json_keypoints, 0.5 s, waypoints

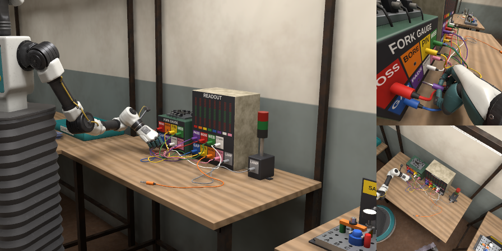R 491 -466 873, 44 -23 -87, -47 -89 0, 1, tips 17 35 106, 19 57 108, 6 45 63, -10 43 56, -22 42 51. Base. Camera -1398 -1387 1435, 91 37 -21, 37 -93 0
{"arm": {"points": [438.1, -439.0, 977.1, 495.5, -456.8, 872.8, 485.7, -475.6, 872.7], "thumb": [16.9, 34.6, 105.7], "index": [19.4, 56.7, 107.8], "middle": [6.1, 44.7, 62.8], "ring": [-10.0, 42.7, 56.0], "little": [-21.8, 41.6, 50.8]}, "base": [0.0, 0.0, 0.000]}

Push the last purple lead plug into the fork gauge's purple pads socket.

{"arm": {"points": [437.9, -440.5, 975.8, 494.9, -458.8, 871.4, 485.7, -476.5, 871.3], "thumb": [18.0, 41.6, 102.6], "index": [19.6, 48.8, 103.6], "middle": [6.1, 45.2, 62.4], "ring": [-10.0, 43.6, 55.0], "little": [-21.2, 41.2, 51.1]}, "base": [0.0, -0.1, 0.000]}
